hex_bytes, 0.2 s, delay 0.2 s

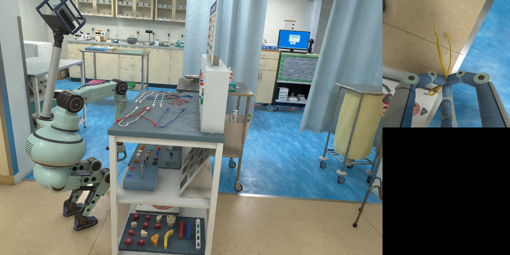R -495 1031 2055, -3 100 4, 15 -3 99, 3, tips 0 -9 132, 9 4 132, -7 5 133. Base. Camera 1336, 2 33 94, 100 -7 0

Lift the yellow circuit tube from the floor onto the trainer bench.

8658AE67481A8146F2FFF800800800800800800800800800800800800
